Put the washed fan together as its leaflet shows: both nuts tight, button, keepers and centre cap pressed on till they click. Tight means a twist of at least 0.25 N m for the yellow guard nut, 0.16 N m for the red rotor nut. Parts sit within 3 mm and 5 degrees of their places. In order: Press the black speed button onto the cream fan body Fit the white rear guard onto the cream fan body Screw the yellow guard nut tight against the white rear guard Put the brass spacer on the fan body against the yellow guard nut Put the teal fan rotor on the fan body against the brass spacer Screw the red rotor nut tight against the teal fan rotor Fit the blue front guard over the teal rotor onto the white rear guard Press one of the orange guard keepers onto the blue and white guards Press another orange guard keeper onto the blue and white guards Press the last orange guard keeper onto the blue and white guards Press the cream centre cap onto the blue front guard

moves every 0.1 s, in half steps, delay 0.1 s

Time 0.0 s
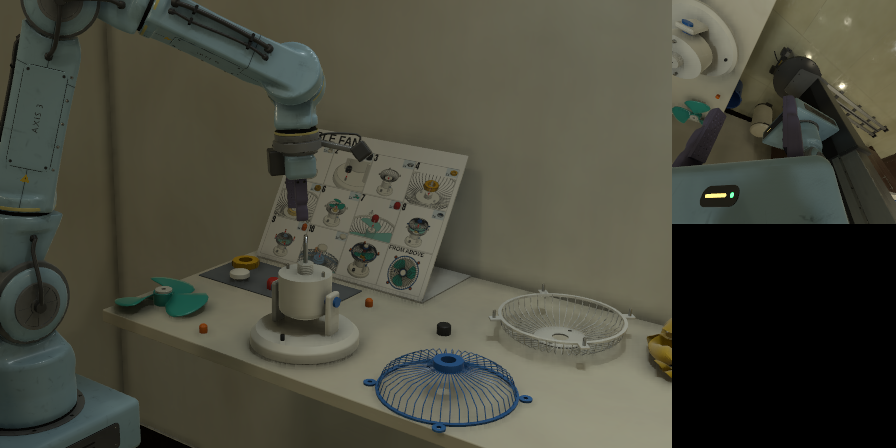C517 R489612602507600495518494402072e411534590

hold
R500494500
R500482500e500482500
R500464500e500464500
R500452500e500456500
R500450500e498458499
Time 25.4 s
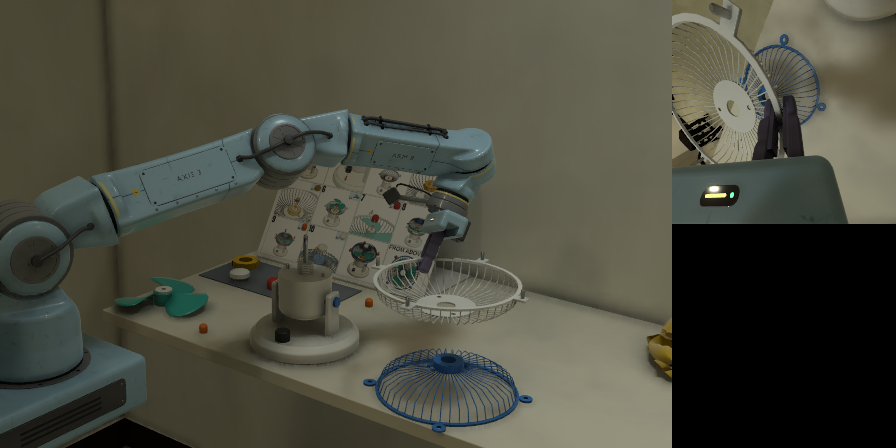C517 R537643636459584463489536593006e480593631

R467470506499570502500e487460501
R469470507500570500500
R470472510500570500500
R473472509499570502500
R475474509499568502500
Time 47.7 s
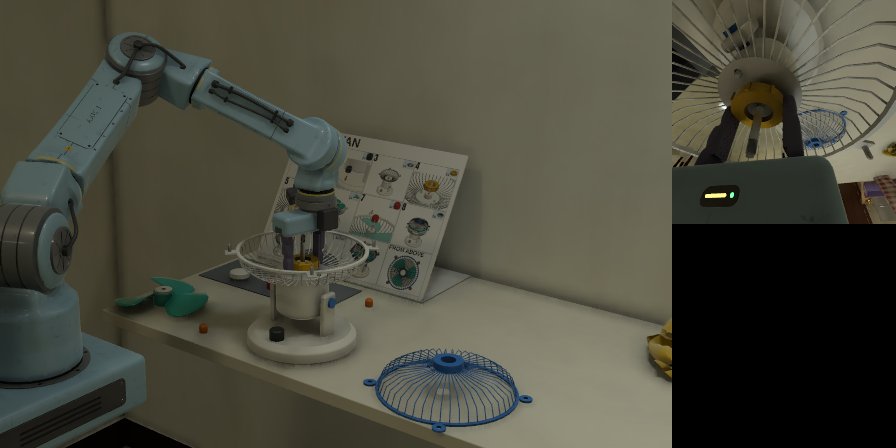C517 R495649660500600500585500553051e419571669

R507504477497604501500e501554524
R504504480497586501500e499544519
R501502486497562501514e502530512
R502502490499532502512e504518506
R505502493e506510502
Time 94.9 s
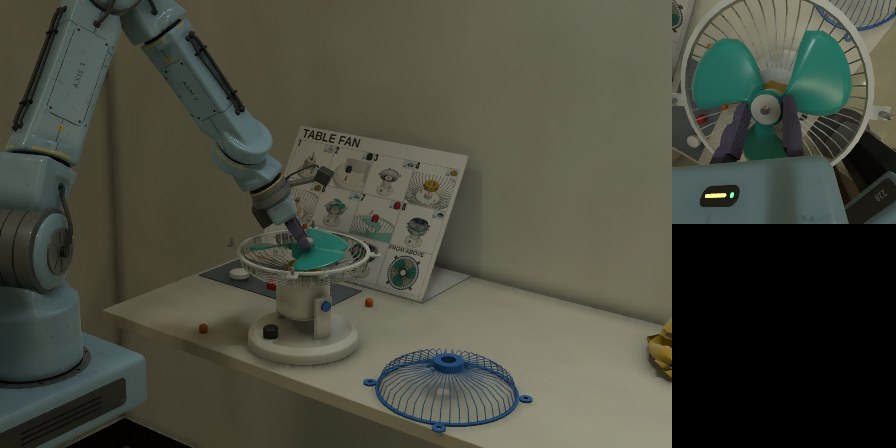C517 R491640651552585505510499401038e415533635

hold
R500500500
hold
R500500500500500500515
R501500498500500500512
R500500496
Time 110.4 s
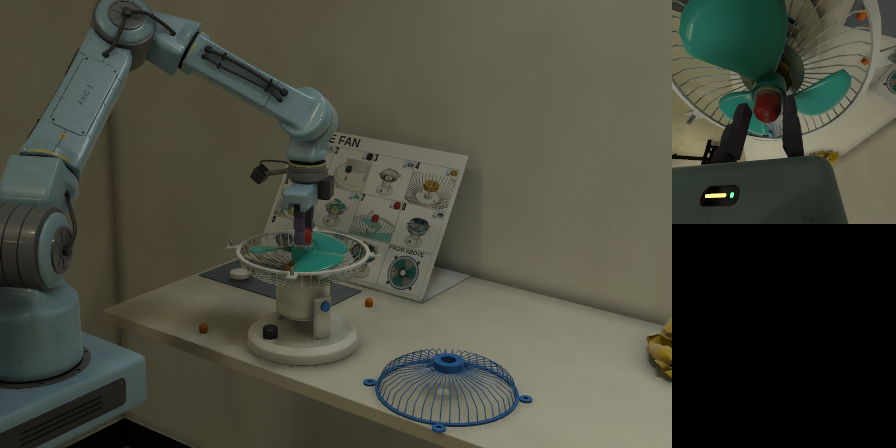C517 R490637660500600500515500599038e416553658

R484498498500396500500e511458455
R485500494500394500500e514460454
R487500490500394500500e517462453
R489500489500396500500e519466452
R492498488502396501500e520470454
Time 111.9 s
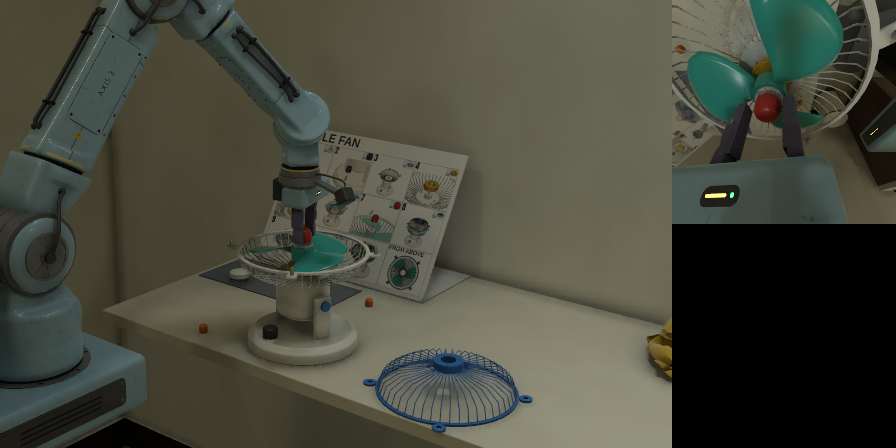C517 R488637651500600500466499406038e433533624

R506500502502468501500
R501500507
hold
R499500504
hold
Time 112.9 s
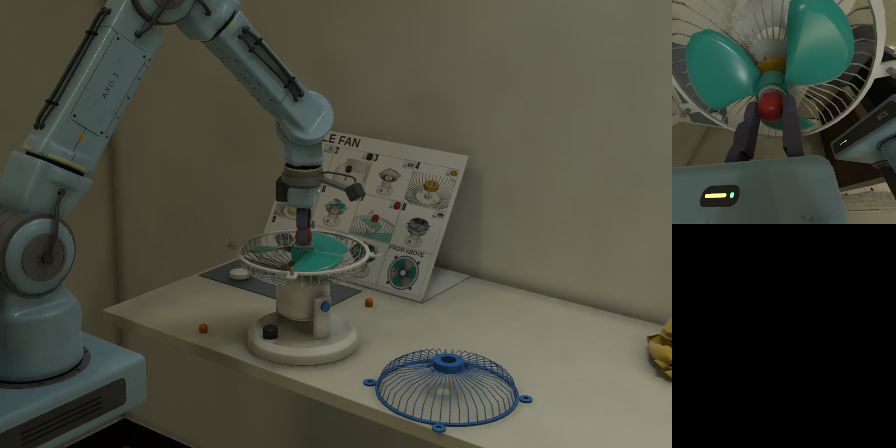C517 R489637652499600500484500401026e436533622

R492500503500576500500
R491500505498594499500e474504533
R491500507498604499500e469508539
R492500510500604500500e472510538
R496500511499606502500
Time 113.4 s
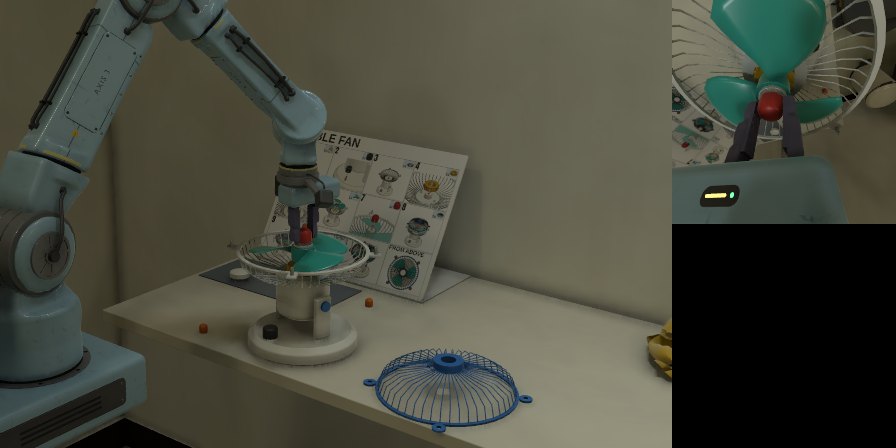C517 R487637653500600500418500442026e430533628

R497500512497606501500
R499500513497606501500
R502500512499608502500e475522546
R504500510500606500500
R506500511499604502500
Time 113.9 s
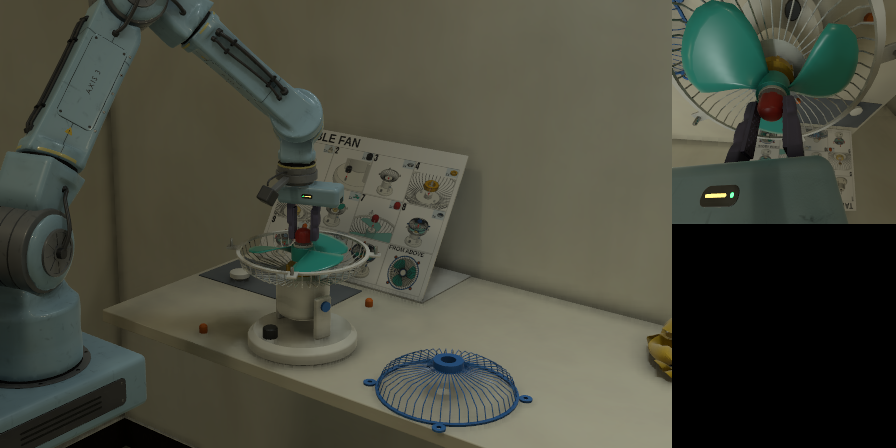C517 R486637656500600500407500538026e423537639

R508500507499606502500
R510500506498606499500e480536550
R511502504498606499500e481542553
R512500503500604500500e485542548
R513502501500606500500e486546546
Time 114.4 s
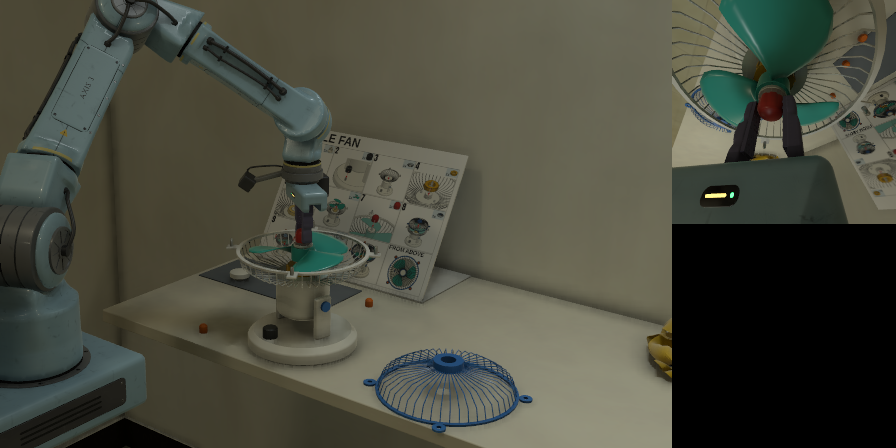C517 R489637658500600500481500598026e418546651

R512502498497606501500e489548545
R510502496499606502500e491550544
R509500493500604500500e492550542
R508500490498604499500e493552538
R506500490498606499500e497554535
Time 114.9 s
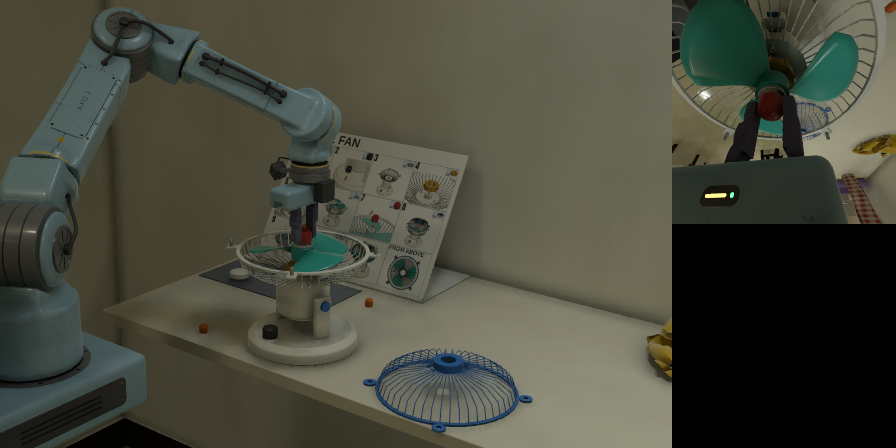C517 R492637658500600500572500569026e415559663

R504500489497604501500e497556533
R503500488497604501500e500558532
R501500487498604499500e499558530
R499500487500600500500e500556526
R497500490500584500500
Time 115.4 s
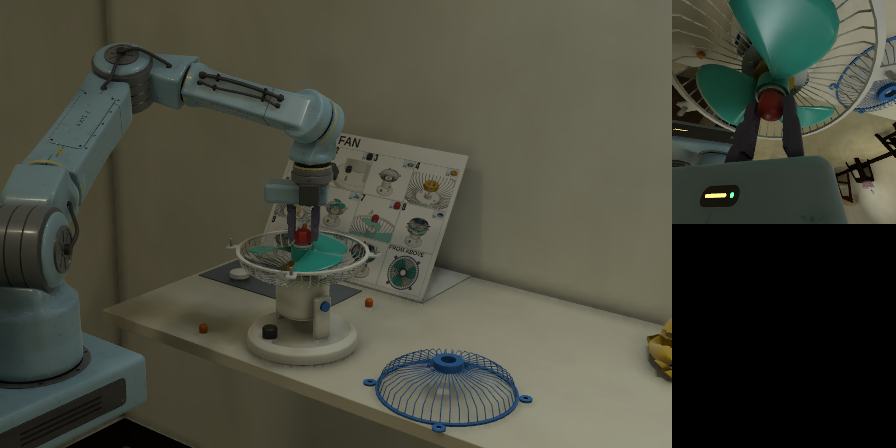C517 R493637655500600500598500478026e414574672

R499500493498560499514
R502500494500532500511
hold
R504502495
R503502497498496499500
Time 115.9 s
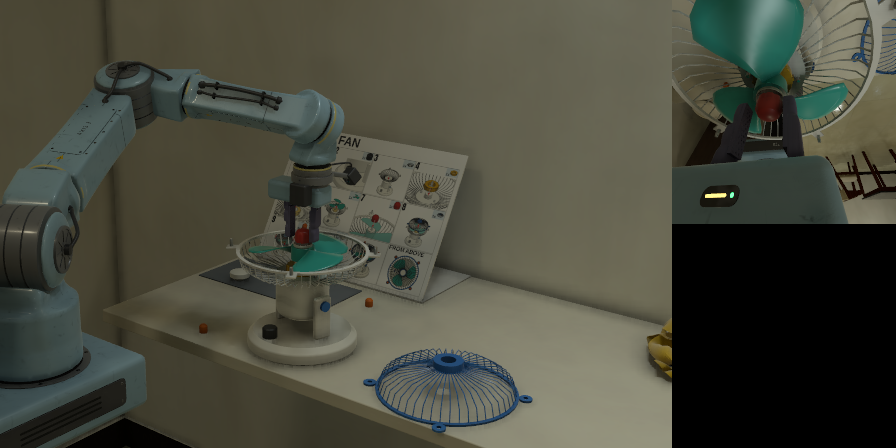C517 R493637653500600501582500443037e414581675

R504500501500476500500
R504500506499454502500
R504500510500426500500
R503500514500406500500e500452478
R500498517500396500500e501448475
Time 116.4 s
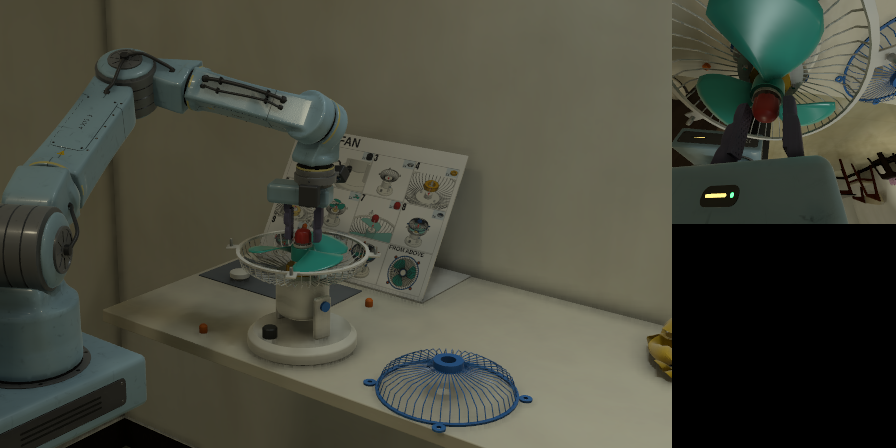C517 R494637655500600500598500482037e415576672

R498500516500394500500e503446471
R494500515502392501500e502446468
R490498513502396501500
R489498511500394500500
R487498510500394500500
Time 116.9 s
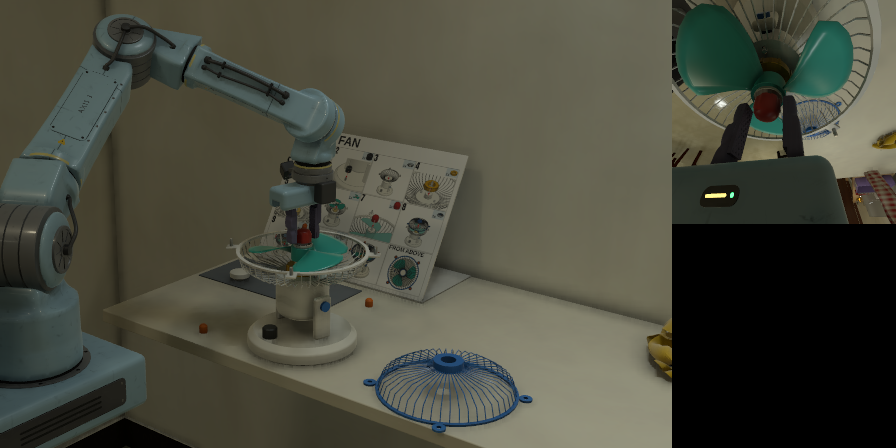C517 R493637658500600500569500573037e416561665

R486500507500396500500
R484500502500396500500e505456461
R483500500500394500500e505458461
R484500498500396500500e509458456
R485498494500396500500e514460454
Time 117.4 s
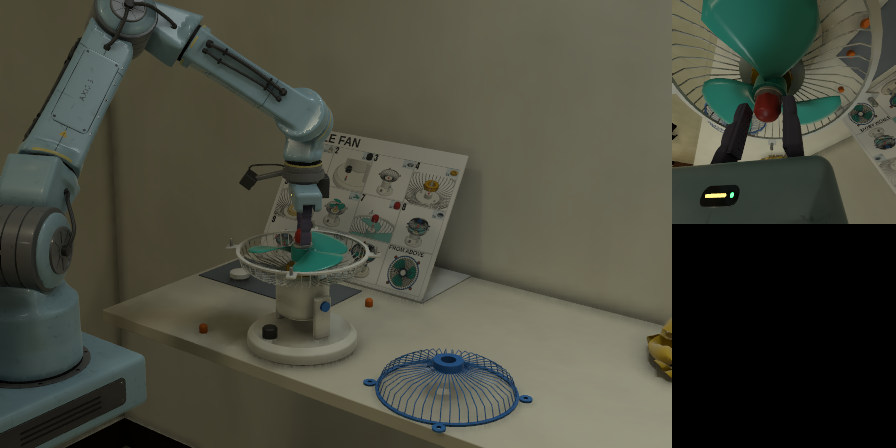C517 R489637659499600500476500597037e418548653

R486498492500394500500e515462452
R489500489502394501500e519466452
R491500486502394501500e521470452
R493498484500394500500e520472454
R495498485500396500500e522476455
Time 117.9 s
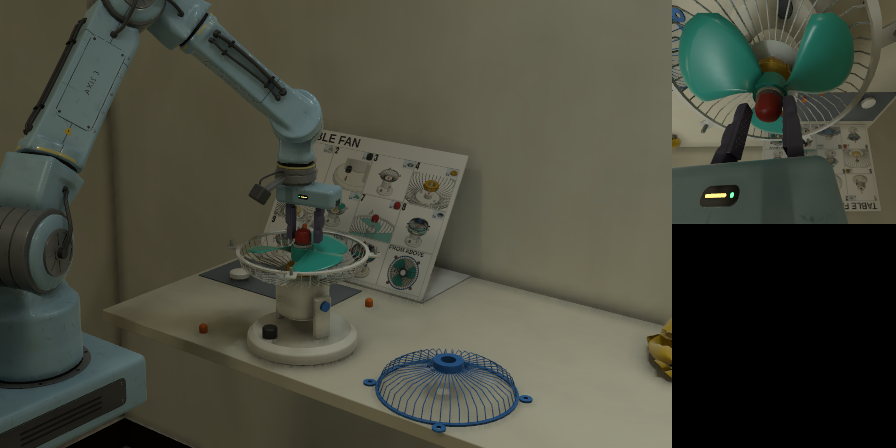C517 R485637657499600500406499533037e422539641

R500500485500394500500e524480456
R504500484502394501500e525484458
R506500485502396501500e526488461
R510500487500394500500e527490464
R513500488501396498500e527492465
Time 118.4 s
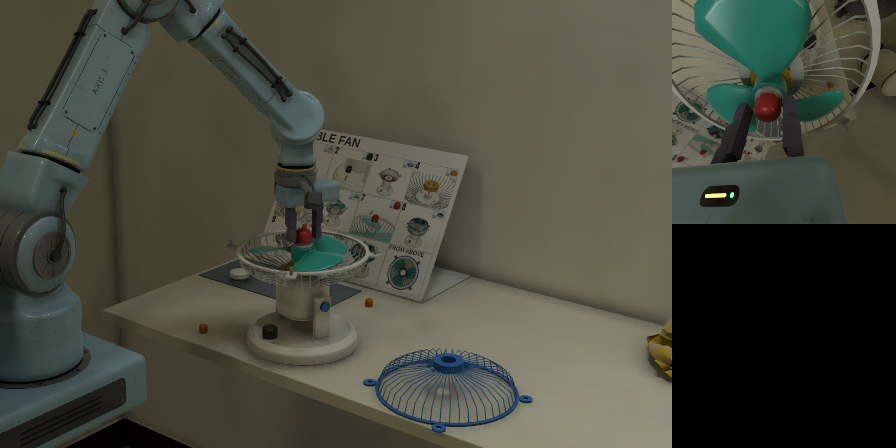C517 R486637653499600499421499439037e429534629

R514500491502398501500e528496468
R511500494502416501500
R507500499500438500462
R503500503500468500500
R503500508
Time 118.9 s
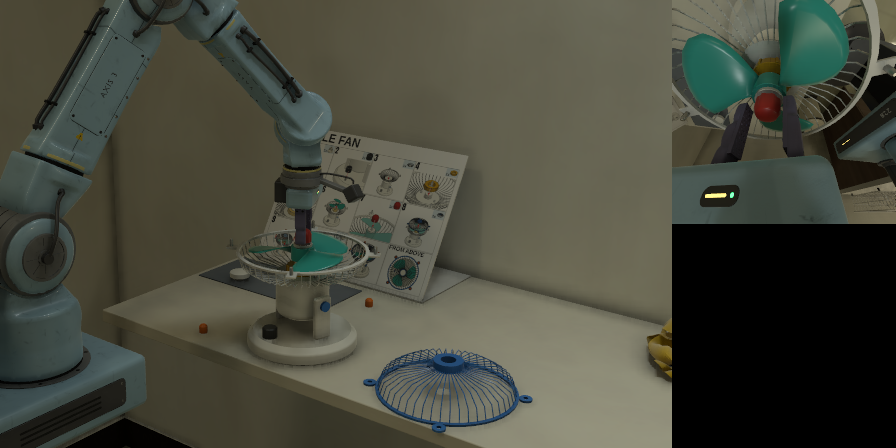C517 R489637651500600499485499401035e435533622

hold
hold
hold
hold
R499500502500524500500
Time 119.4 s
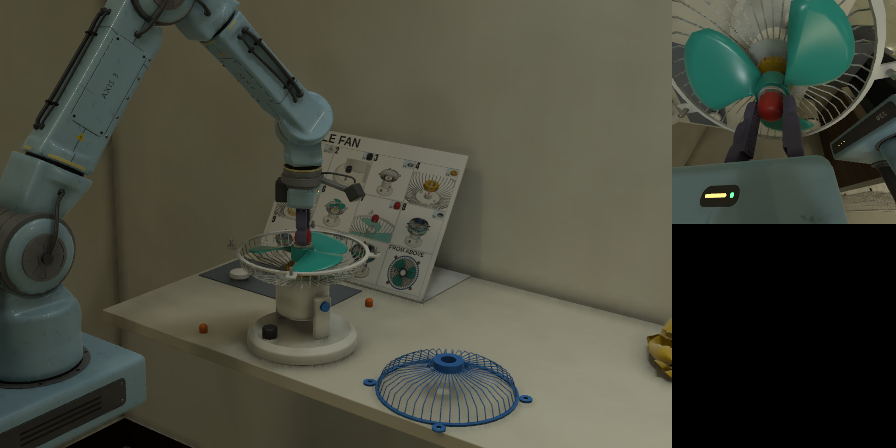C517 R489637652500600500486500401026e436533622

R497500503500550500500
R494500504500576500500
R493500506500594500500e475504531
R493500508500606500500e472506538
R494500510500610500500e472508538
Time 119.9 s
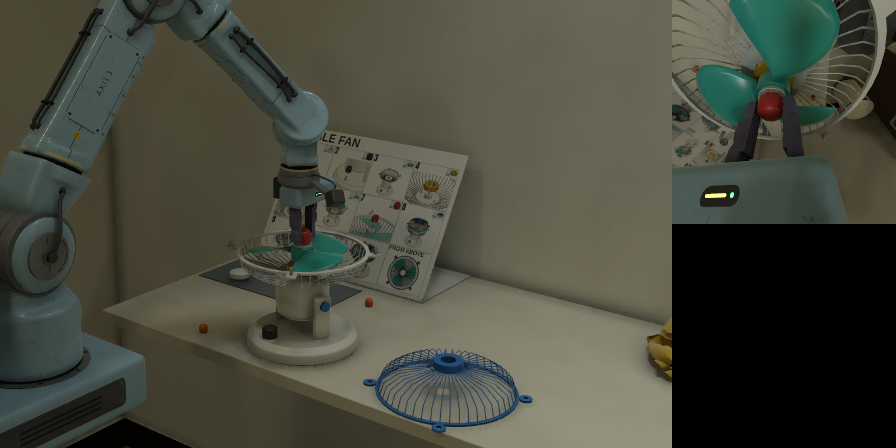C517 R487637653500600500432500427026e432533626

R496500511498608499500
R497500512498608499500
R501500513500608500500
R504500512500606500500e475522546
R506500511499606502500e474528550
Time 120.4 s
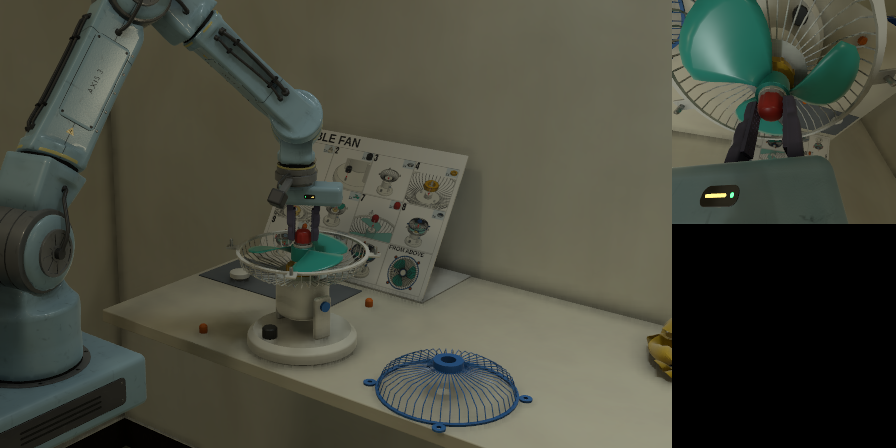C517 R486637656500600500402500518026e425536636

R507500509499606502500
R510500508498606499500
R510500506498608499500
R511500504500608500500e483540549
R512500503500606500500e484544552
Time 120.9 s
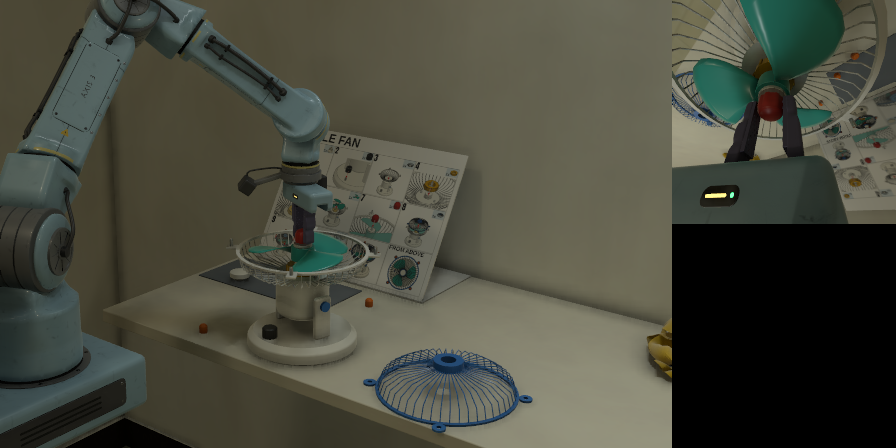C517 R488637658500600500462500593026e419544648

R513500501497604501500e487546549
R512500498499604502500e491546544
R512500496500606500500e491550544
R511500494498606499500e492552542
R510500491498606499500e493554538
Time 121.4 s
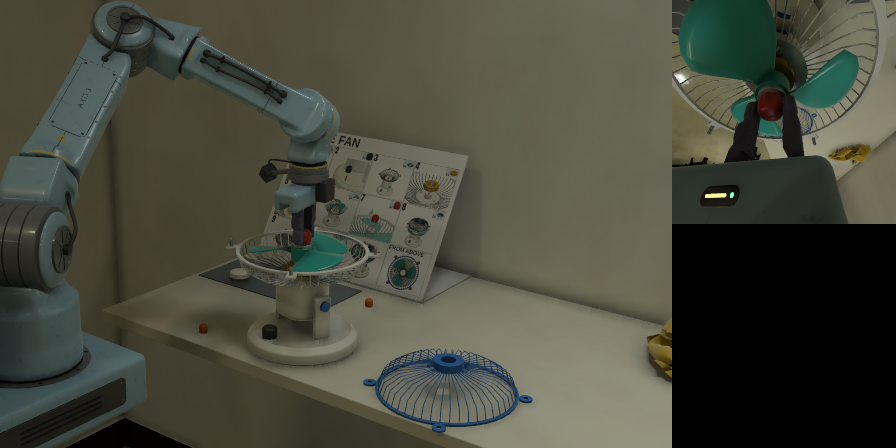C517 R491637658500600500557500582026e416556661

R508500490498604499500e494554536
R506500490498604499500e497556535
R504500489499606502500e497558533
R501500487500606500500
R498500488498602499500
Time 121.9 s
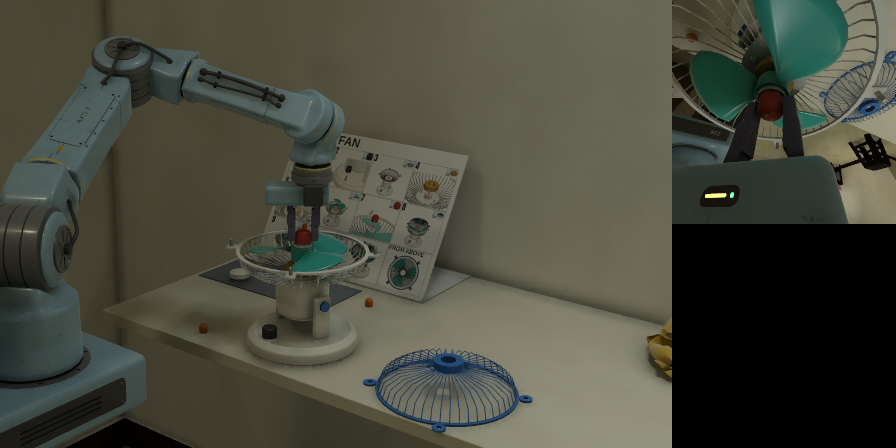C517 R493637655500600500600500497026e414571670

R497500490499584502500
R499500493500560500515
R502500494500532500511
hold
R504500495
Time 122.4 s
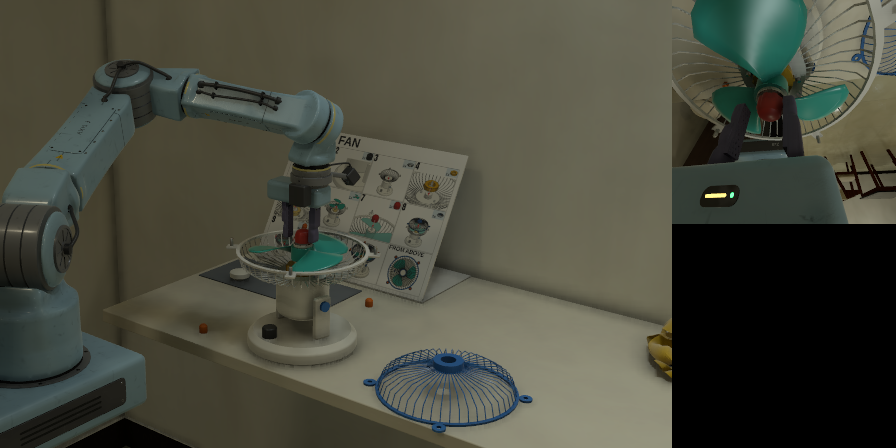C517 R493637653500600500583500444039e414581675

R503500497500496500500
R504500501500478500500
R504500506500454500500e503482493
R504500510500428500500
R503502514500406500500
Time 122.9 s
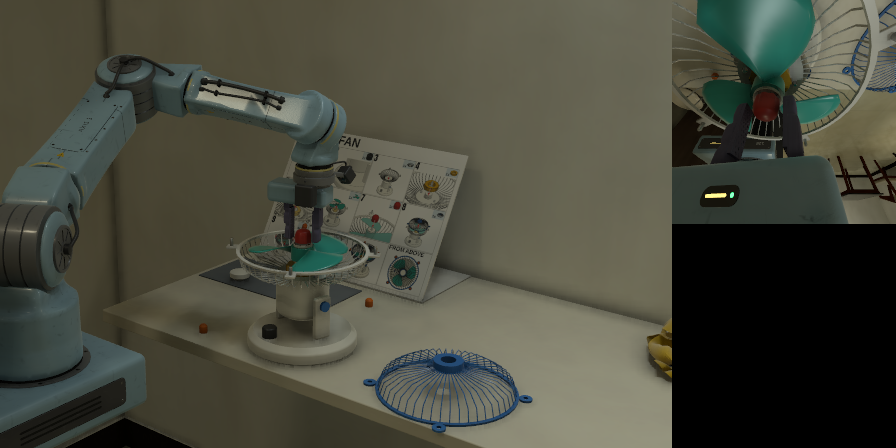C517 R494637654500600500594500465038e415578674

R500500515500394500500
R498498516500394500500e501446470
R493498517500396500500e501450470
R490500513500394500500e503448467
R489498511500394500500e503448465
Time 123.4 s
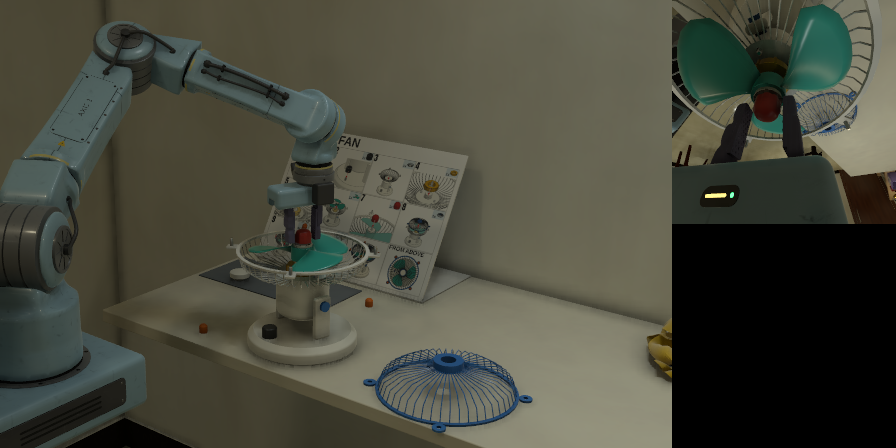C517 R493637658500600500582500558038e416564666

R487498510500394500500e504450463
R484500507500396500500e505452461
R484500502500396500500e508452458
R485498500500396500500e509456456
R484498498500394500500e511458455
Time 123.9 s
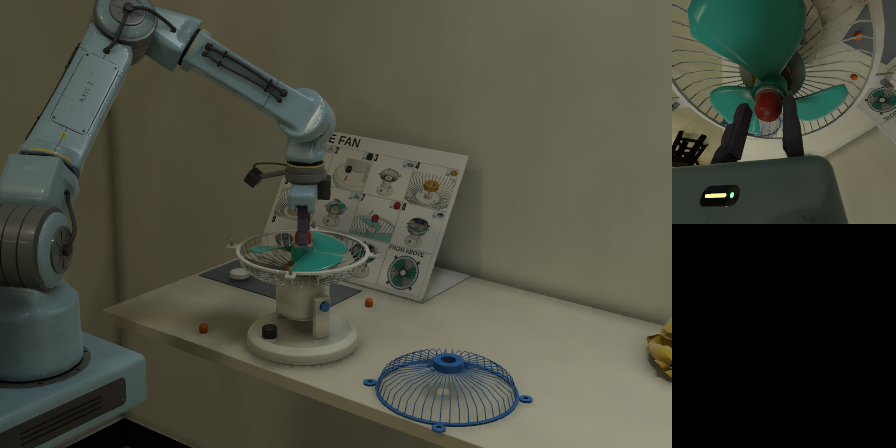C517 R489637660500600500496500600038e417551656

R485500494500396500500e514460454
R486500492500394500500e517462453
R487500489500394500500e519466452
R490498487502396501500e521470452
R495498485502396501500e523474453
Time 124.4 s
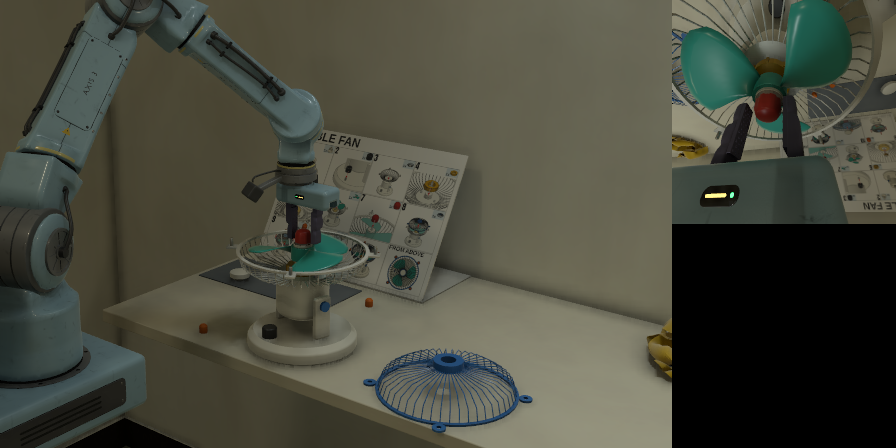C517 R486637658500600500414500551038e421540643

R498500484500394500500e524478456
R500500485500394500500e525480458
R502500484500394500500e525484458
R507500483502394501500e527486459
R508500486502394501500
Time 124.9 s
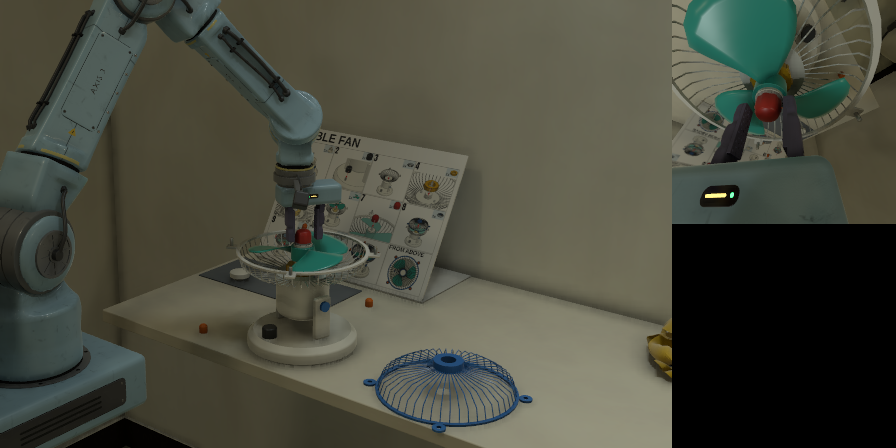C517 R486637653500600499410499456038e427534631

R513498490500394500500
R512500492500398500500
R511500494502416501500
R510500497502440501462
R507500503500468500500
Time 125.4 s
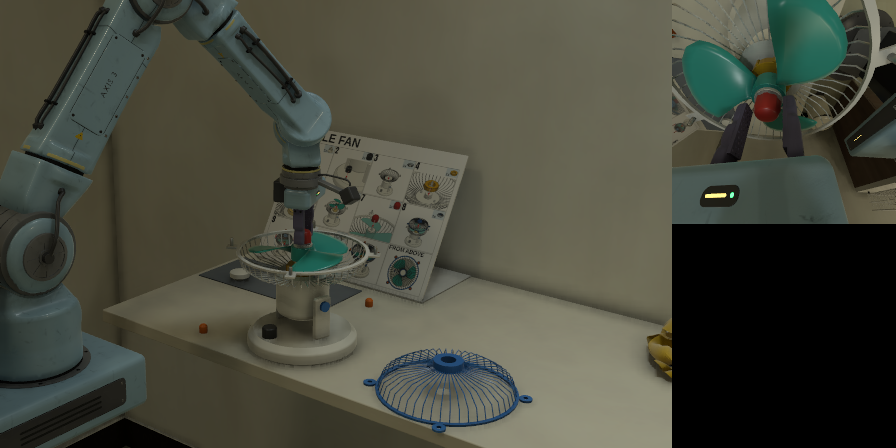C517 R488637651499600500477500403038e435533622

R503500508500490500500
R500500504
hold
hold
hold
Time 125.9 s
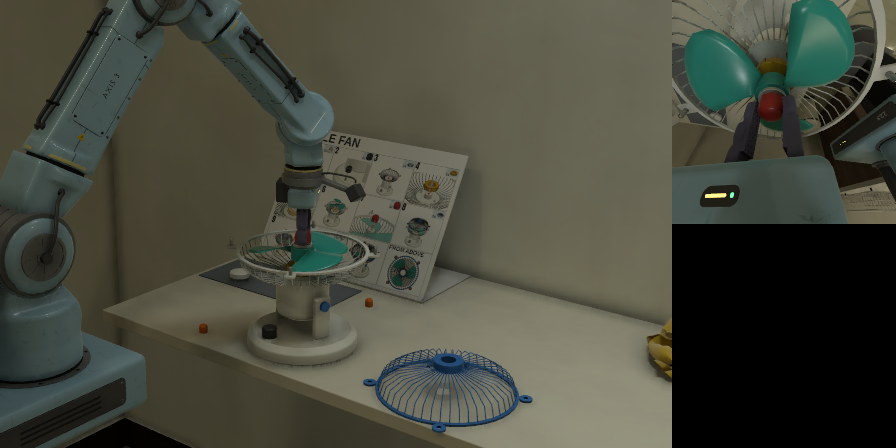C517 R489637652499600500486499401026e436533621

hold
R497500501500522500500e489502511
R495500502500548500500
R492500503500574500500
R491500507500594500500
R490500509498606499500
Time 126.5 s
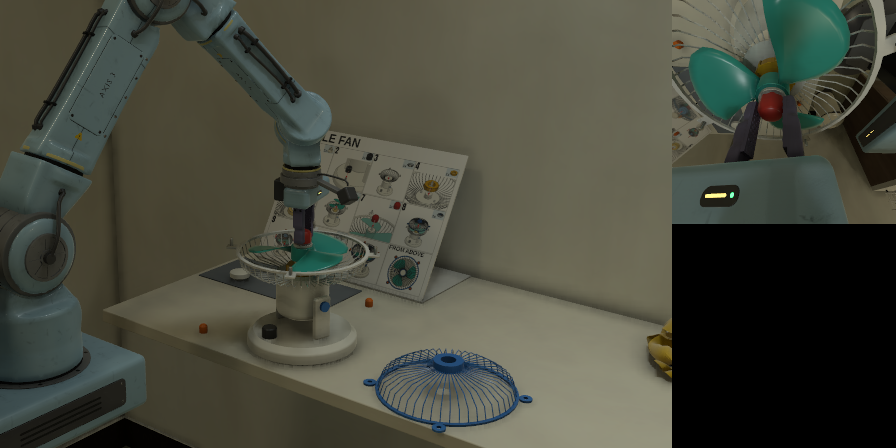C517 R488637652499600500455500411026e434533624

R492500510498606499500e471508540
R496500511500606500500e471512545
R497500512500606500500
R501500513498604499500
R503500514498604499500
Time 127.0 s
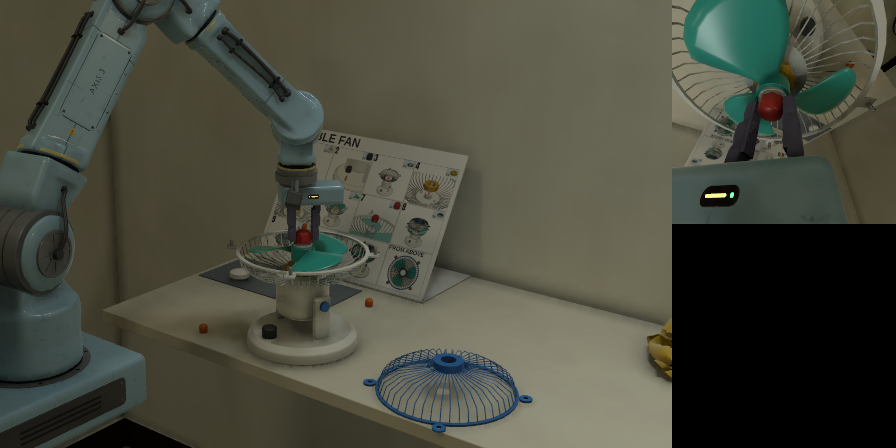C517 R486637655500600500401500489026e426535634

R506500513500604500500
R508500512500604500500e479530548
R510500508498606499500e477536553
R512500507500606500500e480538550
R513500505500604500500
